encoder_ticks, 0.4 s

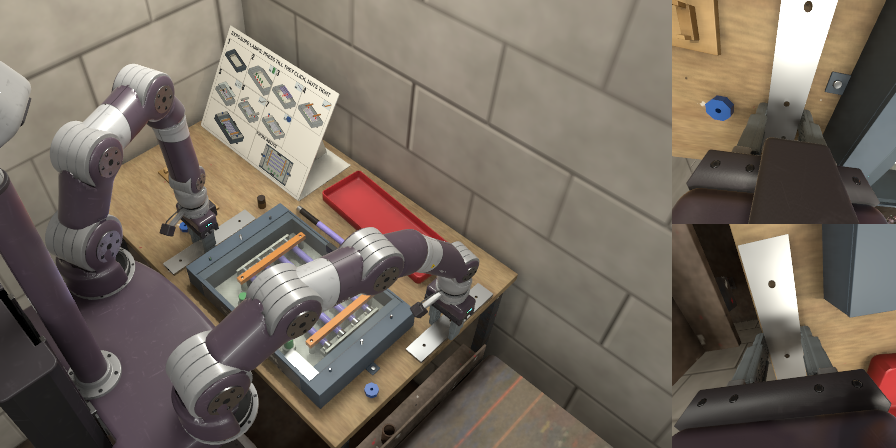R joints 9 62 22 50 0 46 -10, 577 -266 8, 0 0 -100, -2 100 0, 43. L joints 21 26 46 103 4 4 -23, 332 289 8, 0 0 -100, 1 -100 0, 43. Torso joints 773. Base. Camera -128 -682 1241, 45 48 -75, 73 -68 -1
2145,2756,2297,2616,2049,2571,1937,43,2283,2343,2572,3224,2090,2099,1781,43,773,0,0,2048

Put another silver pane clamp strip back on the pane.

2145,2697,2299,2650,2049,2593,1937,33,2283,2311,2559,3251,2076,2117,1795,33,773,0,0,2048
